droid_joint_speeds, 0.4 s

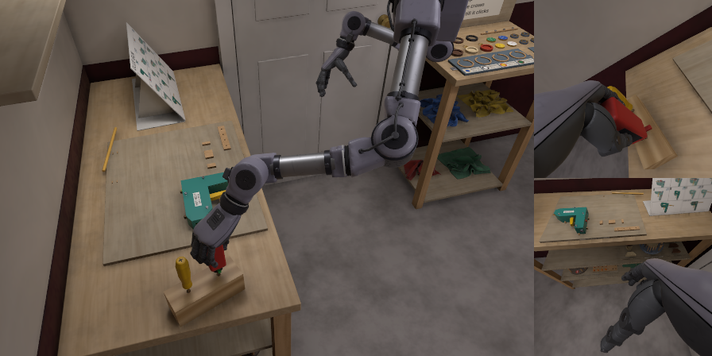R joints -29 1 136 -157 91 -165, 222 -64 1049, -37 43 -82, 92 6 -39, 96, tips 15 -12 123, 26 105 124, 5 106 125, -16 106 122, -40 102 103. L joints -4 54 81 26 -53 51, 431 687 1032, 0 0 -100, -68 -73 0, 35, tips 10 -24 123, 23 -73 125, 5 -75 126, -12 -66 122, -32 -67 109. Torso joints 730. Base. Camera 133 1263 1846, 19 -71 -68, -97 -23 -4

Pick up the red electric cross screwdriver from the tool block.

[0.00, -0.01, 0.00, 0.00, 0.00, 0.00, 0.00, 0.000, 0.000, 0.000, 0.000, 0.000, 0.000, 0.000, 0.000, 0.000, 0.000, 0.000, 0.000, 0.000, 0.000, 0.000, -0.09, 0.16, 0.15, 0.11, -0.06, 0.11, 0.79, 0.002, -0.002, -0.001, 0.000, 0.000, 0.000, 0.000, 0.000, 0.000, 0.000, 0.000, 0.000, -0.001, 0.002, 0.000, 0.000, 0.000, 0.000, 0.000]
